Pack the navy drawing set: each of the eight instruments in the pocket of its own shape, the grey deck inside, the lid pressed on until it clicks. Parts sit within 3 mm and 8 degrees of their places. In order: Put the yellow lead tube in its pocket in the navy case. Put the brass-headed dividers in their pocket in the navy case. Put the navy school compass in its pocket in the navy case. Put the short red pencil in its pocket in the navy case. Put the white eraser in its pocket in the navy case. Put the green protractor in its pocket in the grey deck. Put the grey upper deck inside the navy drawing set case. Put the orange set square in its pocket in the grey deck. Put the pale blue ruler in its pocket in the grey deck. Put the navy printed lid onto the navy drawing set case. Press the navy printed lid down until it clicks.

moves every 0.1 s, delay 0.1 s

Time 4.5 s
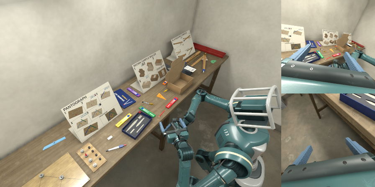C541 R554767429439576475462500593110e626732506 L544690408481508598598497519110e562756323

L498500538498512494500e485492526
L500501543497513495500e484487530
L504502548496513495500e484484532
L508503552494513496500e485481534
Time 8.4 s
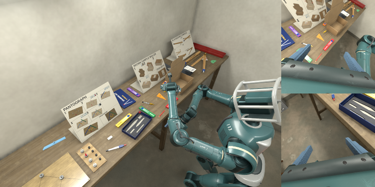C541 R554754429439576475462500593110e626719506 L556695486516567573598500479110e552690378

B525511466
B534514455
B541517445
B547519436
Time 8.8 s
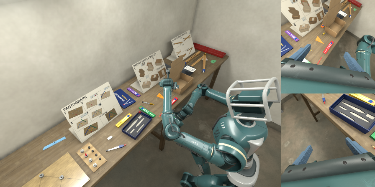C541 R548754440437575481471500596110e626719511 L554695497522567571595500470110e540690390

B552521429
B556522425
B558523423
B558522423
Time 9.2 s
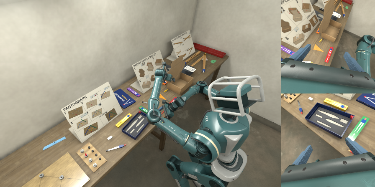C541 R536754468435576494491500600110e627719520 L553695521537567565587500451110e518690420

B556522425
B552521429
B548519435
B542517443
